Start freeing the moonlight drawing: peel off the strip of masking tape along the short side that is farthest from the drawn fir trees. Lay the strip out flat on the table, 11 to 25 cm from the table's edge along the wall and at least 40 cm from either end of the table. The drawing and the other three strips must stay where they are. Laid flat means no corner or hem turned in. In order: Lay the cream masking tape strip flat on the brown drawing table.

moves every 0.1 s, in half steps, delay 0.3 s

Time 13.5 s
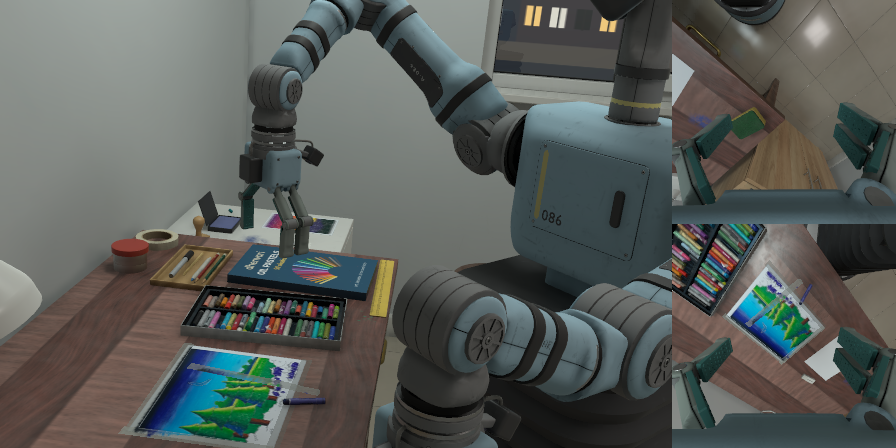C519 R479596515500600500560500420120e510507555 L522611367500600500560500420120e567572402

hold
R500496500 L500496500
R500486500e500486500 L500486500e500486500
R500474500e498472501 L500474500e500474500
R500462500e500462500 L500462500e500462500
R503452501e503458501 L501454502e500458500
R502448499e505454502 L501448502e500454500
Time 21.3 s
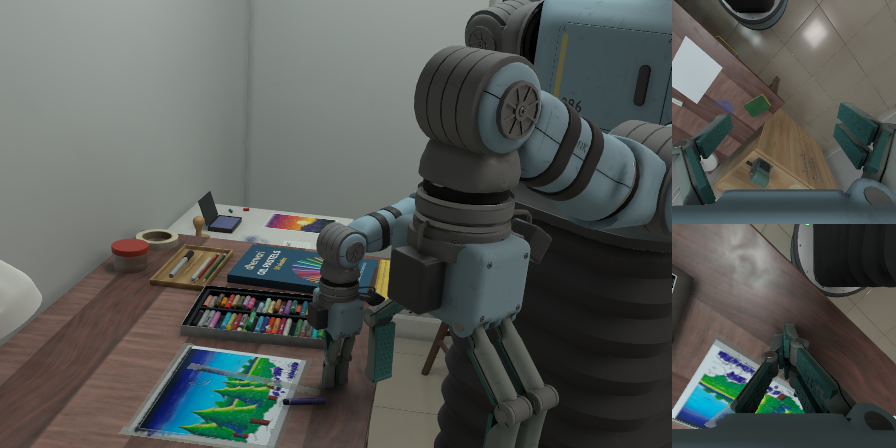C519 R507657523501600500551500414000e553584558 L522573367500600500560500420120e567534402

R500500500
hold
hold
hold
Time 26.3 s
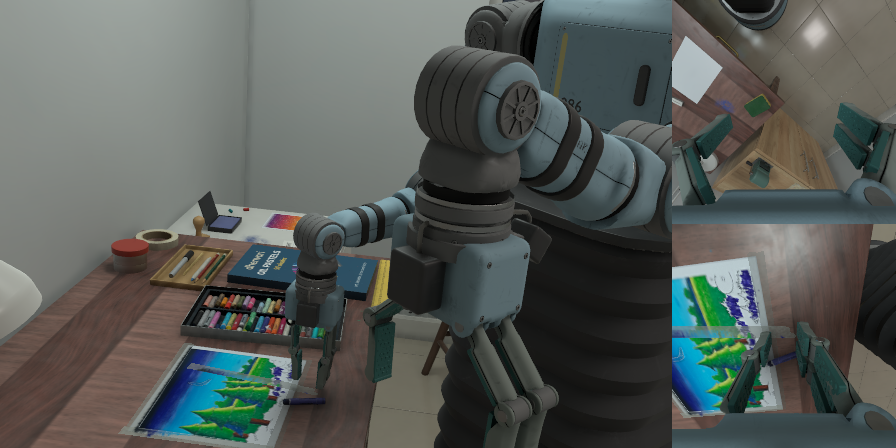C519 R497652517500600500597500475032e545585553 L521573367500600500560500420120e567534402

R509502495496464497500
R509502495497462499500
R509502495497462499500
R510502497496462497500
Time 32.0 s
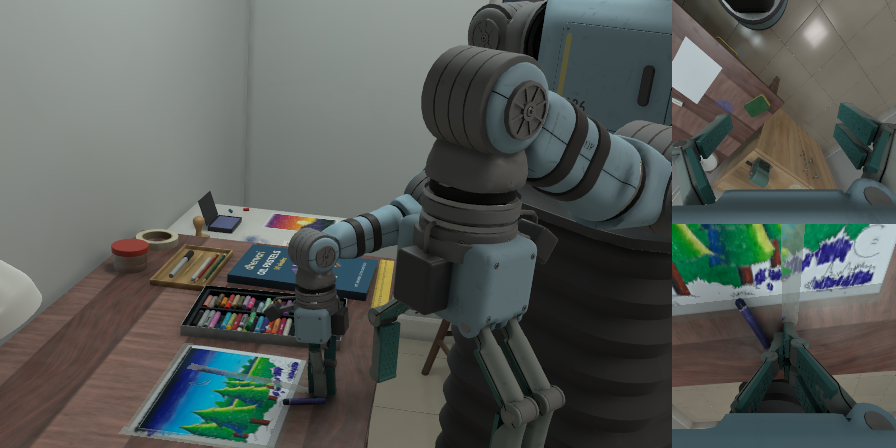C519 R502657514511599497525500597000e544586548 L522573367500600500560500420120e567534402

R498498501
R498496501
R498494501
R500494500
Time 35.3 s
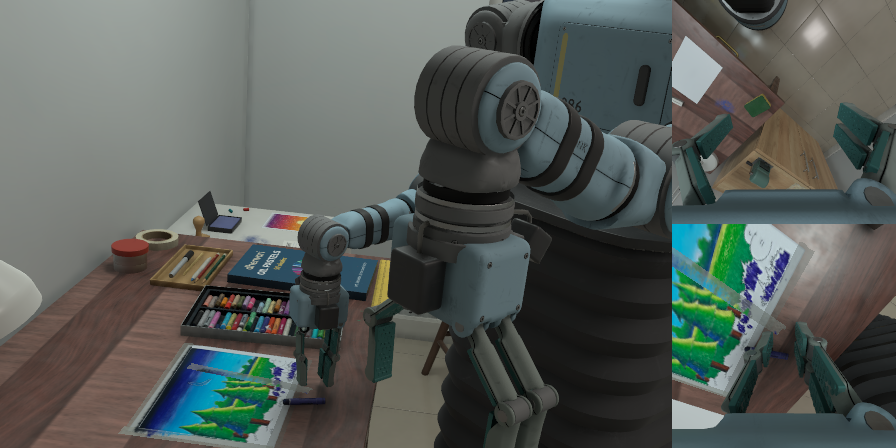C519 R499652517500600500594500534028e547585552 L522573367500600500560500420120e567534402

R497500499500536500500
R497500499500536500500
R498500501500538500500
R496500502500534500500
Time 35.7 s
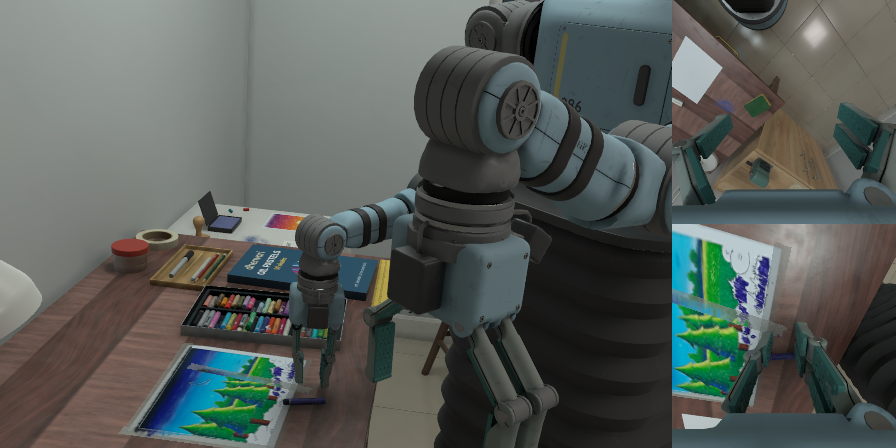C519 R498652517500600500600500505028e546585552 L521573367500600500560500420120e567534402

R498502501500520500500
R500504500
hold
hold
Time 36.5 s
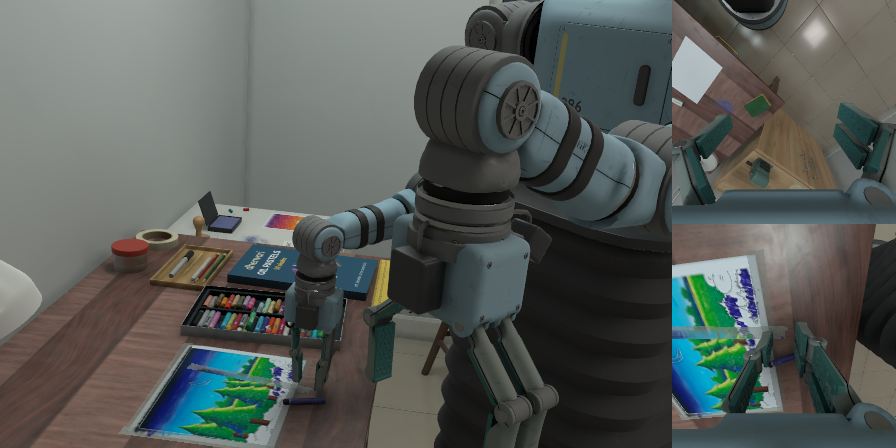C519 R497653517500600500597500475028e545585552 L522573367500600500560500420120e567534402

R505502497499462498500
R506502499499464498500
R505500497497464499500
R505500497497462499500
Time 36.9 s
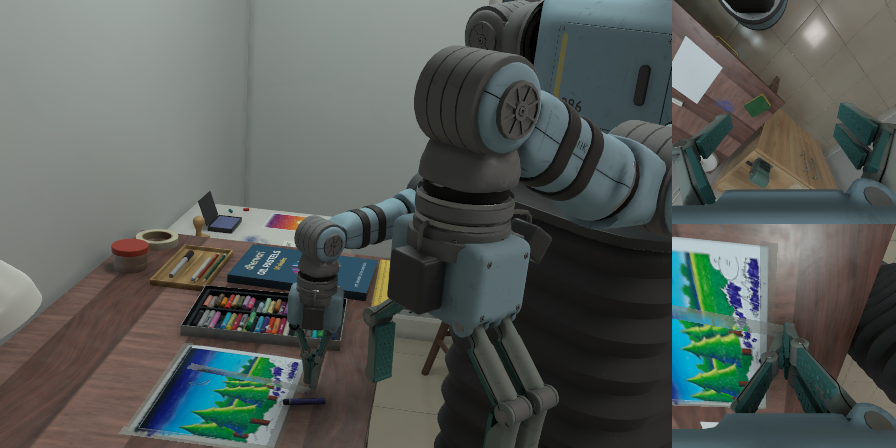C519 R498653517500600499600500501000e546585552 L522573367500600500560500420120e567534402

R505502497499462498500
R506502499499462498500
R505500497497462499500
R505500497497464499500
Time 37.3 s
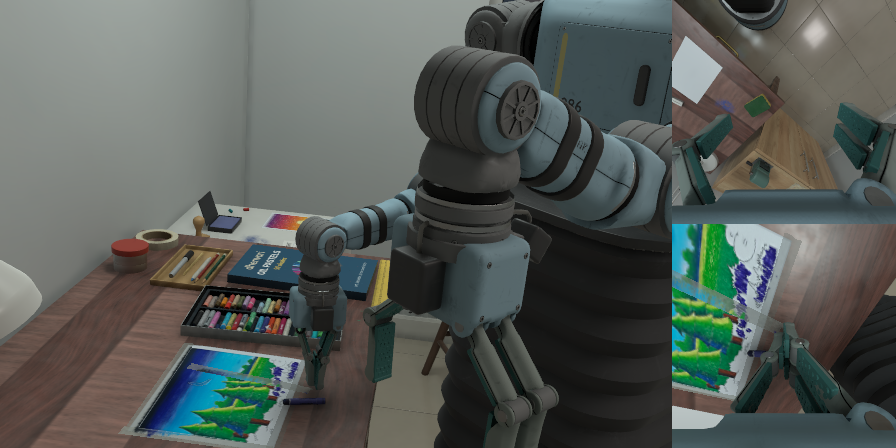C519 R499653516502600498596499529000e546585552 L522573367500600500560500420120e567534402

R505502497499464498500
R505502497499462498500
R505500497497462499500
R505500497497462499500
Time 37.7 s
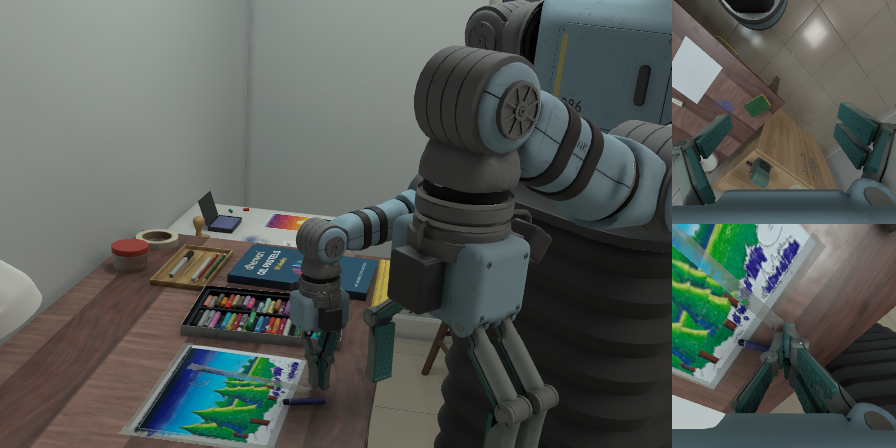C519 R500653516503600497586499552000e546585552 L521573367500600500560500420120e567534402

R505502497497464499500
R505502497499464498500
R506500499499464498500
R506500499497464499500
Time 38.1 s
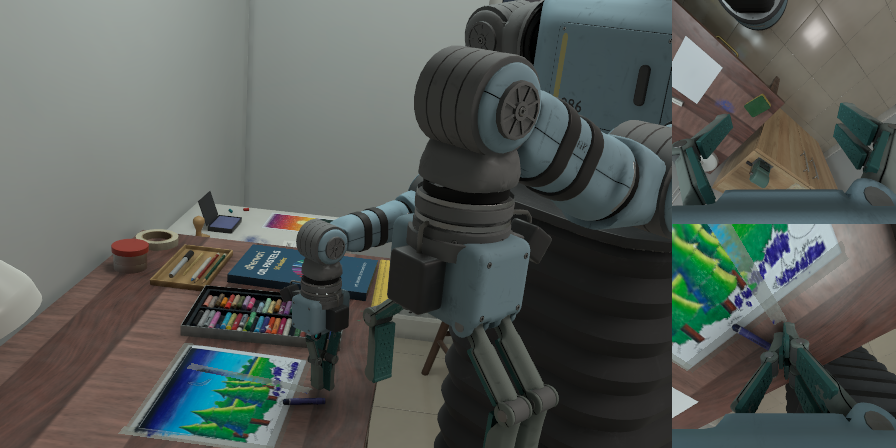C519 R502654515505600497565499576000e547585551 L522573367500600500560500420120e567534402

R507502496497462499500
R507502496499462498500
R505502497499466498500
R502506499499480498500
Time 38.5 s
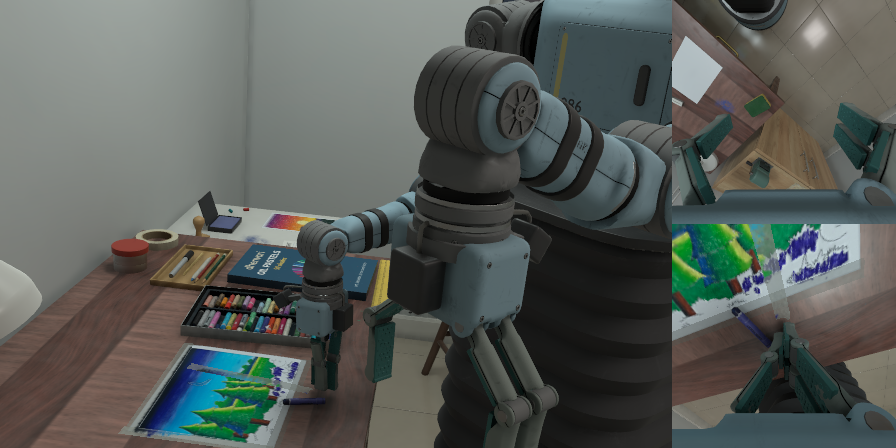C519 R503654514507600497540500591000e547586551 L521573367500600500560500420120e567534402

R500512500500494500500
R500512500
R501510502
R501508502
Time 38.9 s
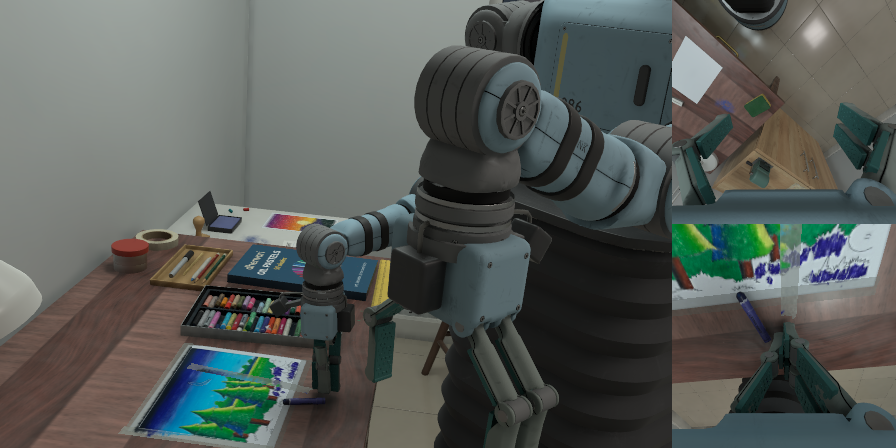C519 R504655514508600498525500597000e547586549 L522573367500600500560500420120e567534402

R498506501
R494506501
R490506503
R488506504
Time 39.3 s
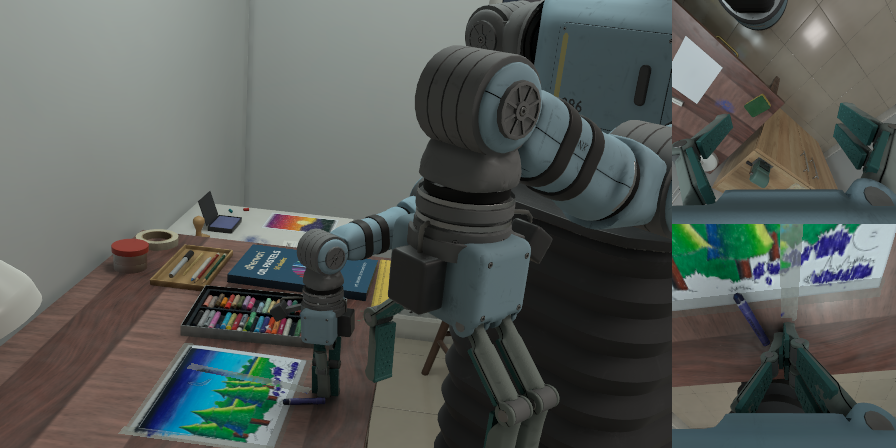C519 R504657514508600498525500597000e547586549 L522573367500600500560500420120e567534402

R487506505
R485506506
R487508505
R482508505
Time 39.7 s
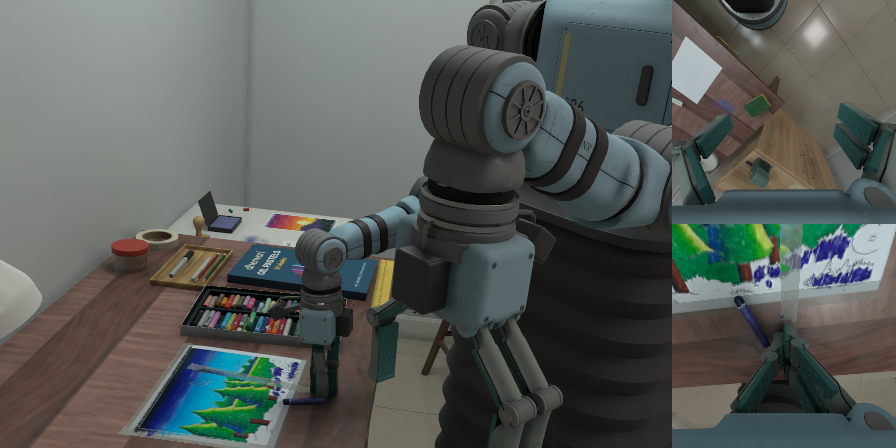C519 R503657514508600498525500597000e546586549 L522573367500600500560500420120e567534402

R480508506
hold
hold
R480508506
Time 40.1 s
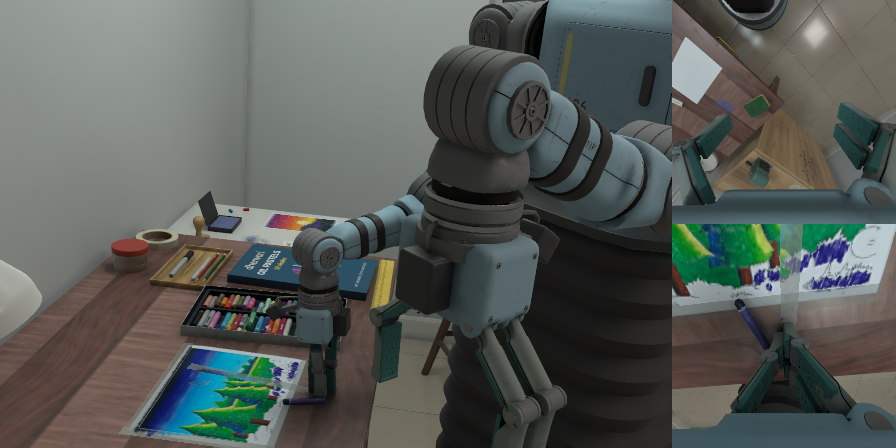C519 R502657514509600498525500597000e544586548 L523573367500600500560500420120e567534402

R479508506
R477508507
R474508507
hold
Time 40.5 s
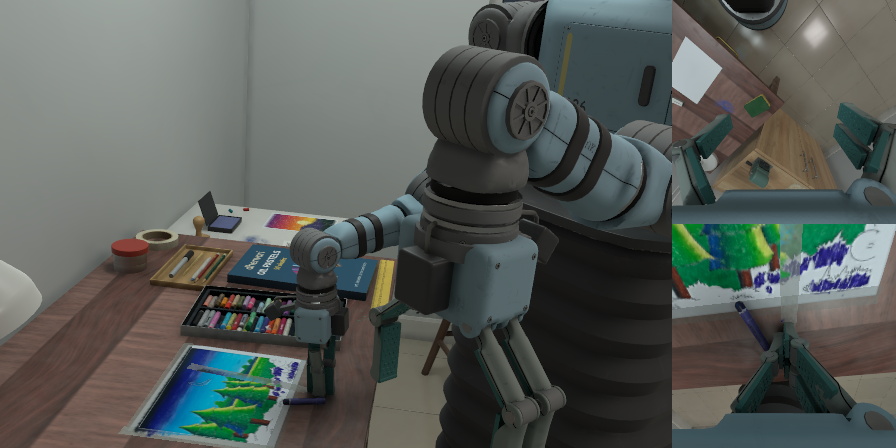C519 R502657515509600498526499597000e544586548 L523573367500600500560500420120e567534402

R487508505
hold
hold
hold
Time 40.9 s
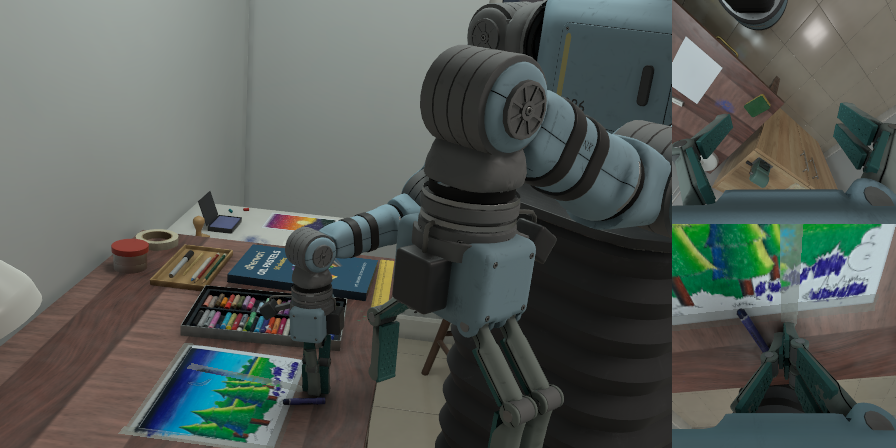C519 R499657515509600498525500597000e543585548 L522573367500600500560500420120e567534402

R495506503
R496504502
R496502502
R496500502
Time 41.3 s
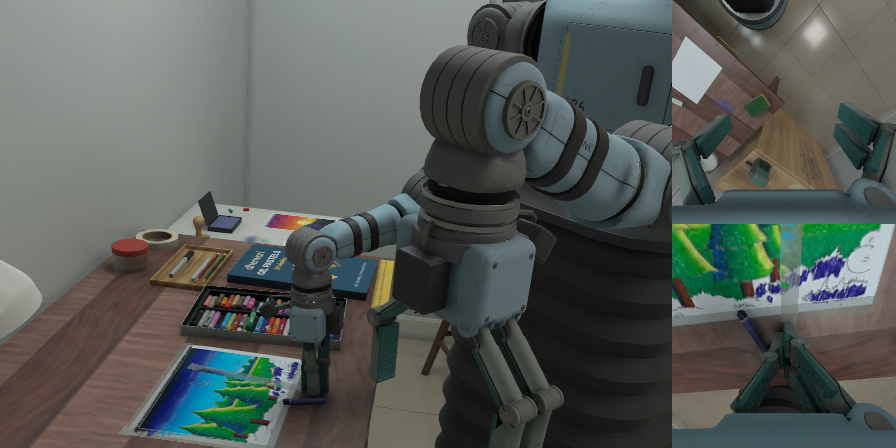C519 R499657515508600498525500597000e543585548 L522573367500600500560500420120e567534402

R496498502
hold
R497498499
R497496499
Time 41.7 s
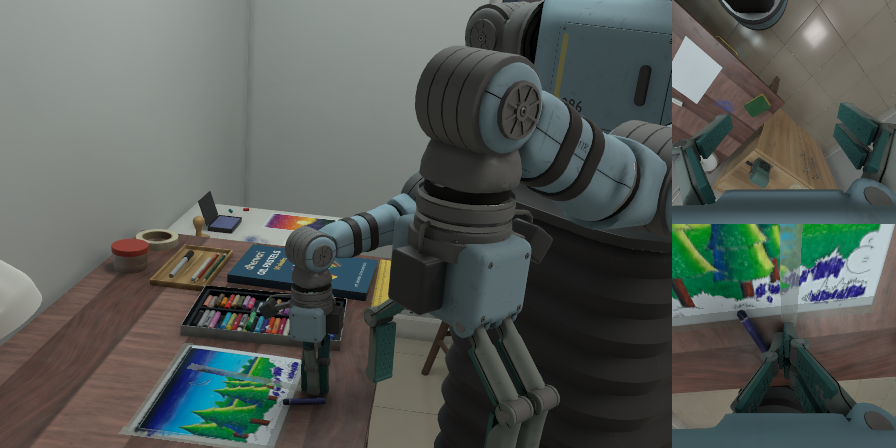C519 R499657515508600498525500597000e543585549 L522573367500600500560500420120e567535402

R498494501
R498494501
hold
R497496499
hold
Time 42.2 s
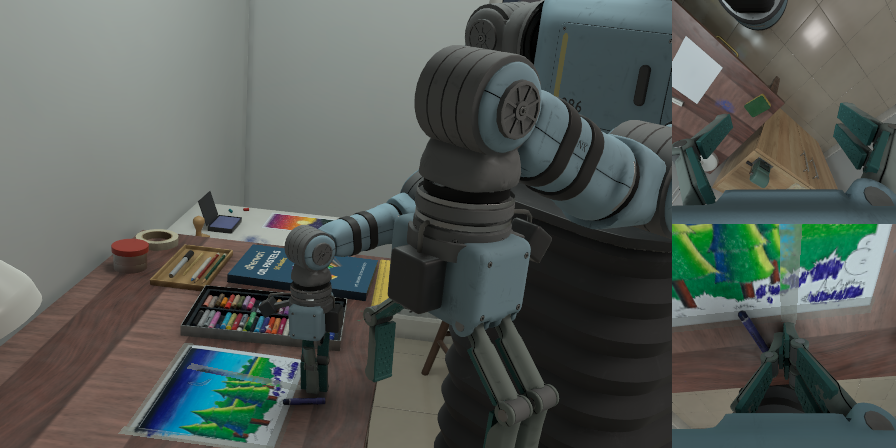C519 R499656515508600498525500597000e543585549 L522573367500600500560500420120e567534402

hold
hold
R502498499
R502496499
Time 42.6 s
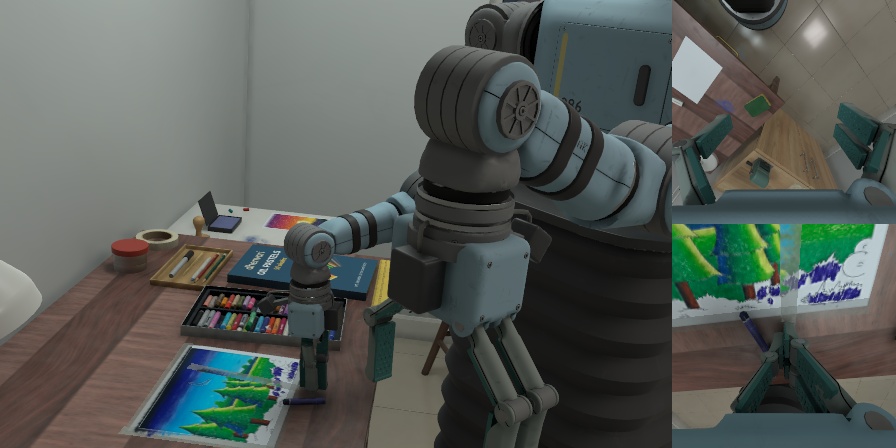C519 R498655515508600498525500597000e543585549 L522573367500600500560500420120e567534402

R503494501
R503494501
R502494499
R502496499
R502498499
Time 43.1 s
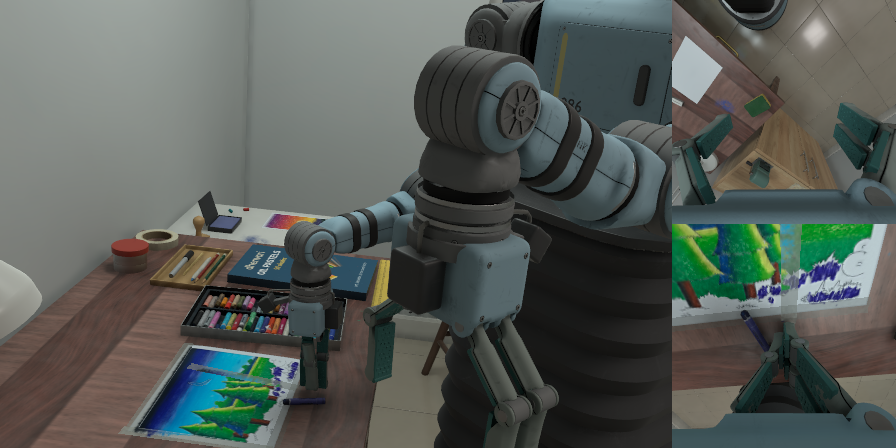C519 R499654515508600498525500597000e543585550 L521573367500600500560500420120e567534402

hold
hold
R503496501
R504494500
R506494499
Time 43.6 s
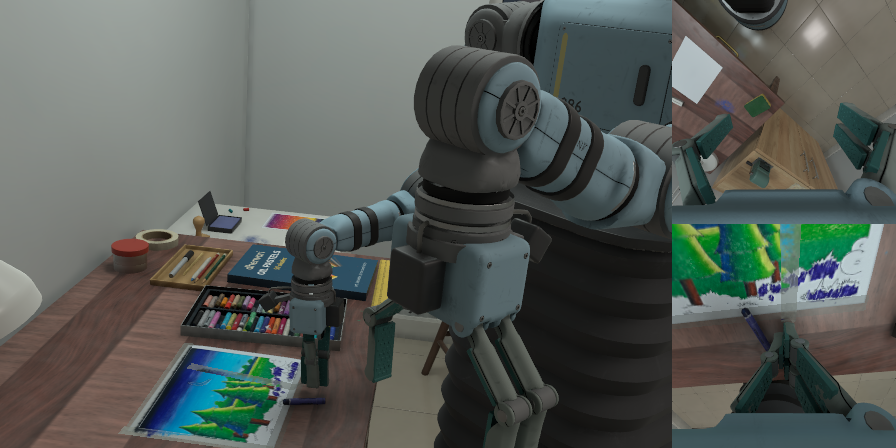C519 R499653515508600498525500597000e543585550 L521573367500600500560500420120e567534402

R508492498
R508492498
R508494498
hold
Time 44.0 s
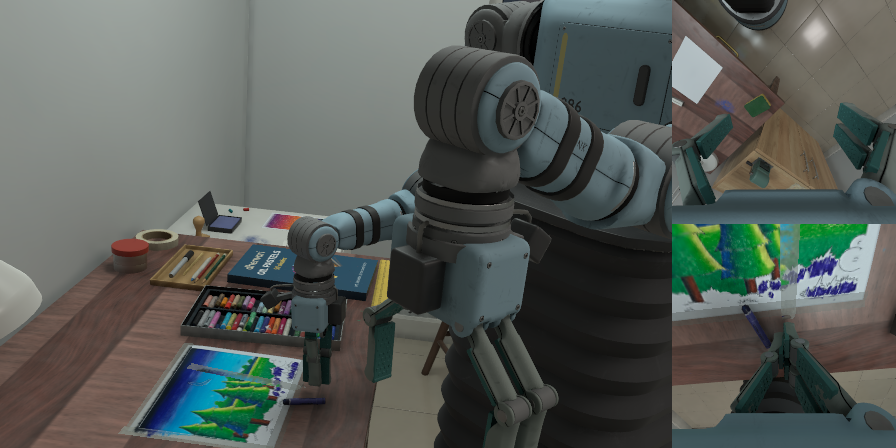C519 R500652515508600498525500597000e544585551 L521573367500600500560500420120e567534402

hold
hold
R496500502500516500532
R495500503501532502500
R495500503501538502500
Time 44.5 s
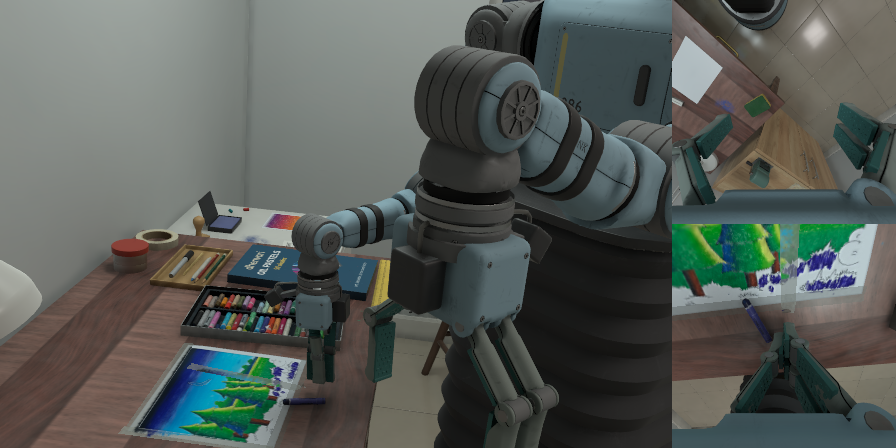C519 R501651515508600498525500597000e545585551 L522573367500600500560500420120e567534402

R495498503503538501500
R495498503503538501500
R495500503501536502500
R495500503501536502500
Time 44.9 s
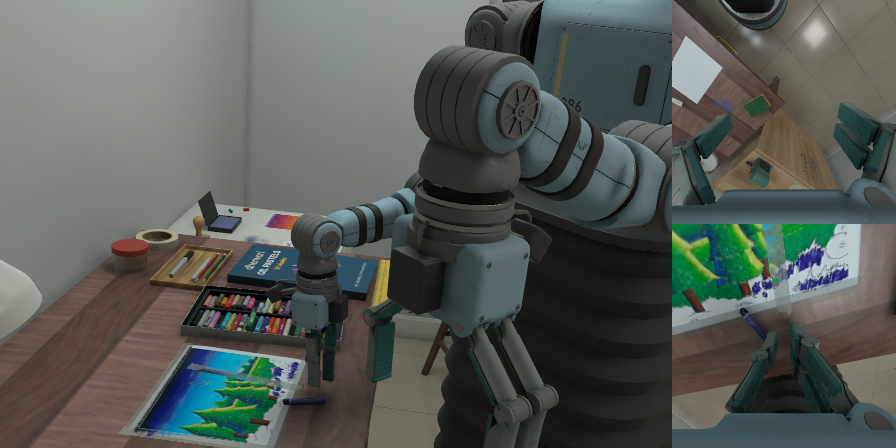C519 R500651515507600497546499589031e544585552 L521573367500600500560500420120e567534402

R495500503503538501500
R495500503503538501500
R495498503501536502500
R495498503501536502500
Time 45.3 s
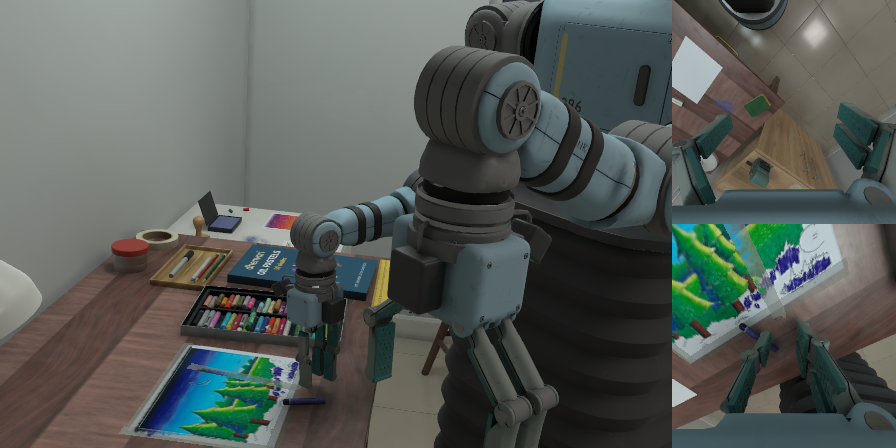C519 R499651516505600497569499572032e544584553 L521573367500600500560500420120e567534402

R495500503503538501500
R495500503503538501500
R496500502501536502500
R495500503501536502500
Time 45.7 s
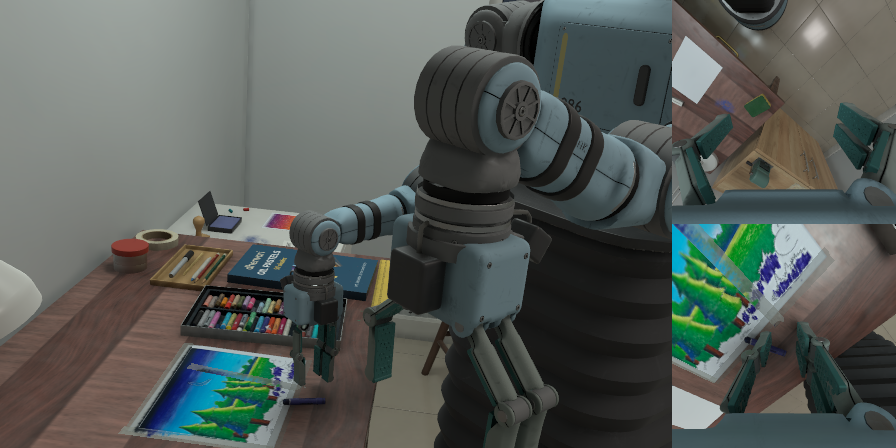C519 R498651516503600497585499553032e544584553 L521573367500600500560500420120e567534402

R495500503503538501500
R495498503503538501500
R495498503503538501500
R495500503501536502500
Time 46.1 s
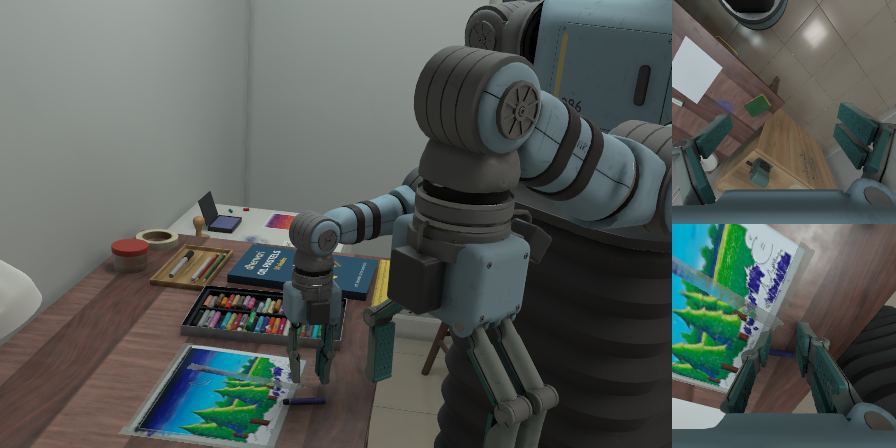C519 R497651517502600498596499527032e544584553 L521573367500600500560500420120e567534402

R495500503501536502500
R495498503503536501500
R495500503503534501500
R498502501501522502500
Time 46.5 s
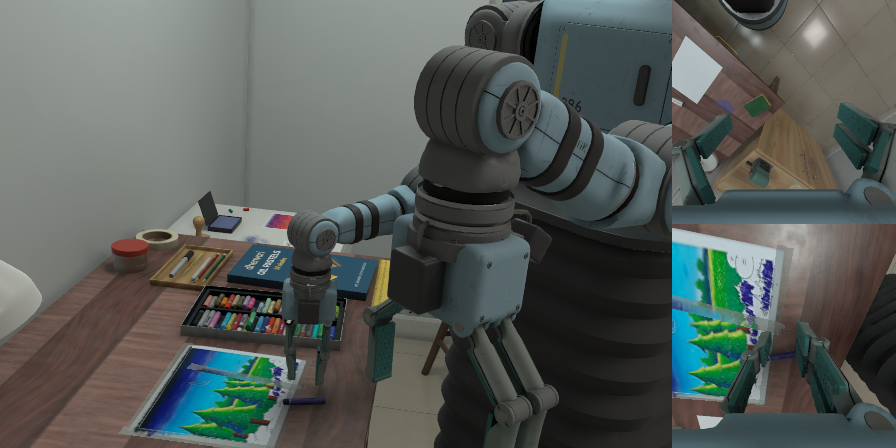C519 R495651517500600499600499495032e543584553 L521573367500600500560500420120e567534402

R500502500
R500502500
hold
hold
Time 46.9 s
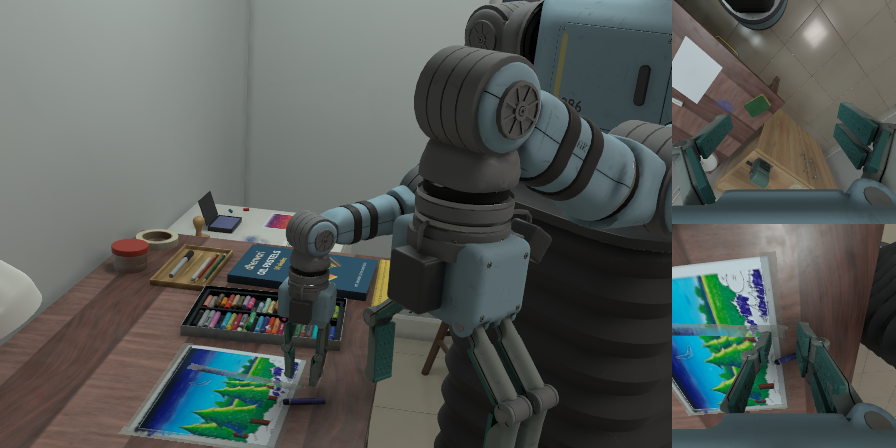C519 R494651518500600500597500475032e543584553 L521573367500600500560500420120e567534402

R503508501500500500492
R503516501
R503520501
R501516502
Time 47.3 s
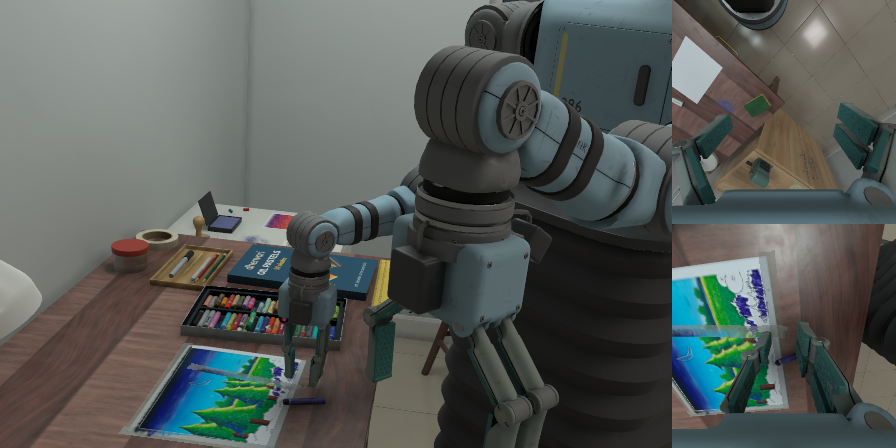C519 R494651518499600500597501475031e543584552 L521573367500600500560500420120e567534402

R500512500
R500508500500500500476
R500506500
R500504500
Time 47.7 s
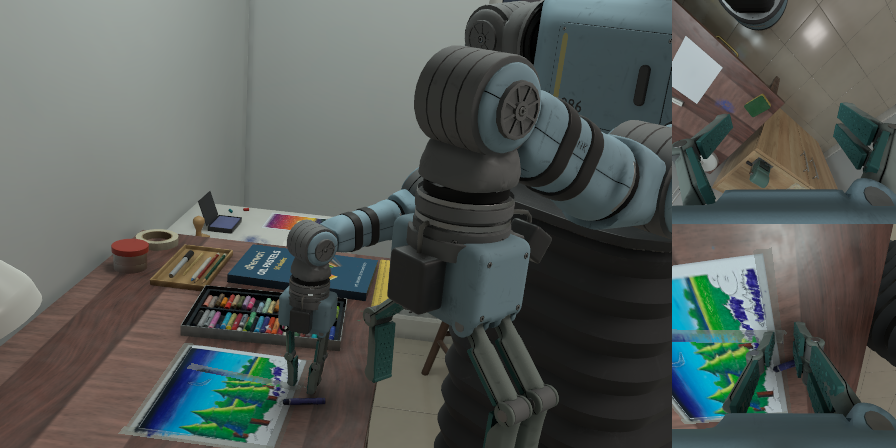C519 R495655518500600500597500475024e544585551 L521573367500600500560500420120e567534402

hold
hold
hold
hold
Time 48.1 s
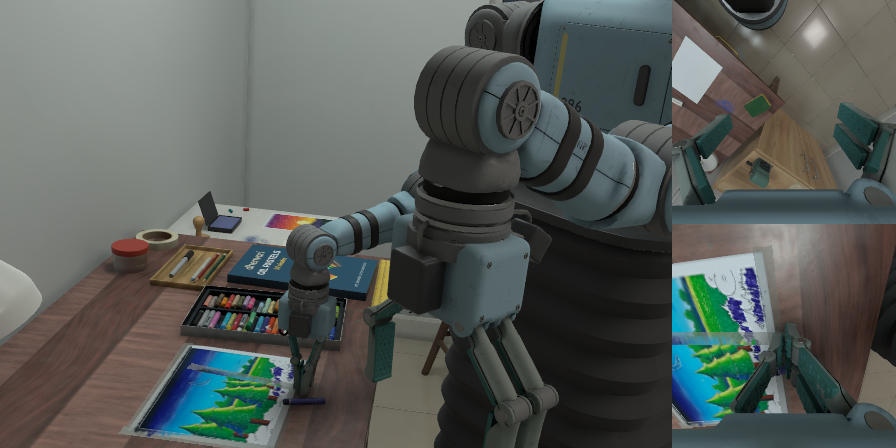C519 R495657518500600500597500475001e543585550 L521573367500600500560500420120e567534402

hold
R500496500502500504500
R500492500502500508500
R498488501504500512500
R498486501504500512500
R498486501505500513500
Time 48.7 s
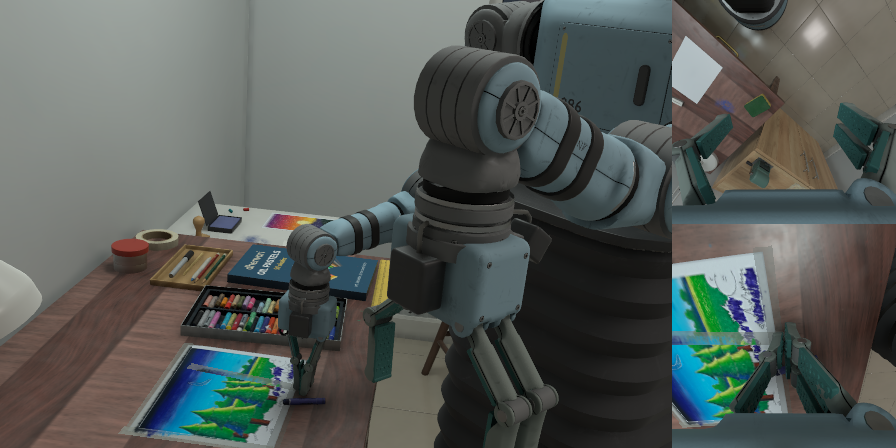C519 R495656518499600500597501475001e544585551 L521573367500600500560500420120e567534402

R498484501504500516500
R498482501505500518500
R498484501504500516500
R500490500503500510500
